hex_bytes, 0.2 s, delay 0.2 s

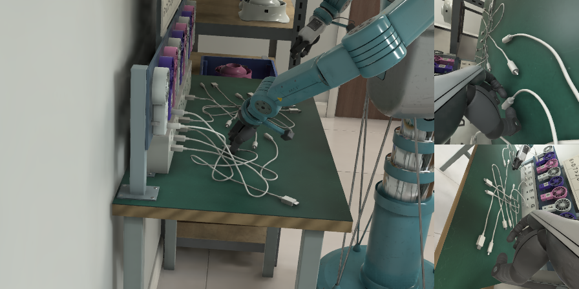R 285 504 1934, -33 92 23, -57 0 -82, 15, tips 18 26 106, 17 68 108, 7 43 74. L 66 603 1403, -49 87 4, -8 0 -100, 12, tips 18 -28 106, 18 -66 108, 6 -44 74. Base. Camera 605, 2 39 92, 100 -6 0

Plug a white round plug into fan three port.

800800800800800800D798008008008008008008008008008047E780D8C8805958DEB800800800800800800800800800800800800
